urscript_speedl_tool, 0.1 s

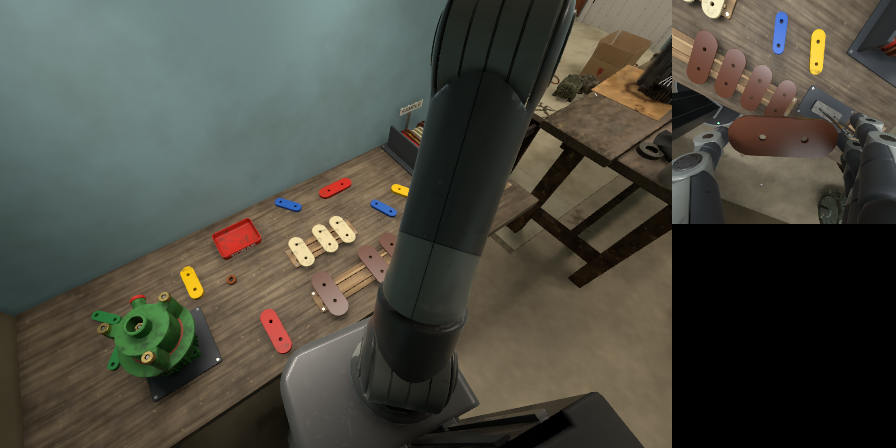R 333 618 583, 0 100 0, 50 0 86, 141, tips 0 -84 176, 30 95 177, 0 80 179, -30 95 177. Base. Head -23 55. Camera 852, 0 82 57, 100 0 0

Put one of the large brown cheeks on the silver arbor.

speedl(in_tool([-0.084, 0.245, 0.023, 0.03, -0.02, 0.80]), a=5)
rq_move(44)
set_thumb([0.000, 0.000, 0.000])
set_index([0.000, 0.000, 0.000])
set_middle([0.000, 0.000, 0.000])
set_ring([0.000, 0.000, 0.000])
set_base([0.000, 0.000, 0.00])
set_head([0.00, 0.00])
